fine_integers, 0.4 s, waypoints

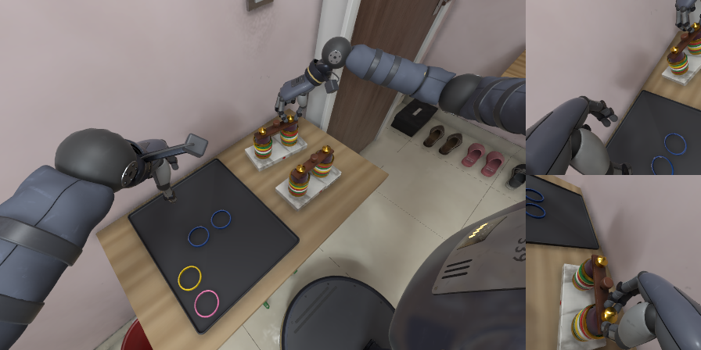R 606 -214 131, 0 -1 -100, 68 73 -1, 17, tips 15 30 124, 24 62 125, 7 62 126, -10 41 59, -21 39 53. L 539 199 253, 0 0 -100, -90 43 0, 64, tips 15 -7 124, 24 -86 126, 6 -86 126, -10 -40 66, -21 -38 59. Base. Camera 209 222 645, 45 -35 -82, -65 -76 -3
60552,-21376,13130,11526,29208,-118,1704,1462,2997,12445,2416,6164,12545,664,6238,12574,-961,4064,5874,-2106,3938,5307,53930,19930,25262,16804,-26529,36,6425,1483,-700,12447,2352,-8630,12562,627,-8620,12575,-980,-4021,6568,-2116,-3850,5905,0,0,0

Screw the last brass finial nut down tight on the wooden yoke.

60586,-21351,13212,21718,22688,-21,301,1651,4489,12052,2252,5507,12348,595,5492,12281,-961,4186,5631,-2111,4080,5150,53949,19916,25224,16810,-26533,24,6326,1439,-731,12449,2349,-8647,12562,616,-8542,12578,-1020,-4016,6533,-2044,-3863,5826,-4,-2,-1
